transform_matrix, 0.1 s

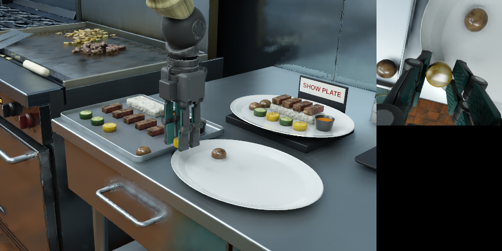R 815 -382 65, 0 1 -100, 5 -100 -1, 33. Camera 242 -1113 458, 58 72 -37, 78 -62 2
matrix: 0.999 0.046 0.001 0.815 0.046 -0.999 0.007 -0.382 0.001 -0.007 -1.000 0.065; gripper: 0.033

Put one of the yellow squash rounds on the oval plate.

matrix: 0.999 0.044 0.005 0.823 0.044 -0.999 0.004 -0.430 0.005 -0.004 -1.000 0.065; gripper: 0.031
